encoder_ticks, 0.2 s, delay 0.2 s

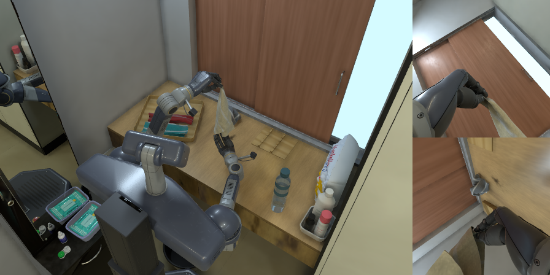R joints -35 33 16 63 74 -31 80, 627 160 990, 34 75 57, 58 31 -76, 0, tips 15 42 125, 25 49 125, 5 51 126, -13 47 122, -28 49 110. L joints 26 68 -25 112 30 -70 19, 566 139 1313, 82 -25 -51, -49 16 -86, 0, tips 10 -46 123, 22 -46 124, 3 -53 128, -13 -47 122, -27 -49 110. Torso joints 553. Base. Camera -418 -543 2235, 55 42 -72, 60 -80 -1
1654,2419,2229,2766,2888,1691,2955,0,15,42,125,25,49,125,5,51,126,-13,47,122,-28,49,110,2347,2826,1765,3324,2385,1248,2262,0,10,-46,123,22,-46,124,3,-53,128,-13,-47,122,-27,-49,110,553,0,0,2048

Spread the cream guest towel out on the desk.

1659,2404,2212,2821,2710,1748,2994,0,18,70,112,19,34,119,5,43,122,-13,47,122,-28,49,110,2384,2808,1787,3350,2453,1236,2236,0,18,-69,112,19,-34,119,5,-41,121,-13,-47,122,-27,-50,110,553,0,0,2048
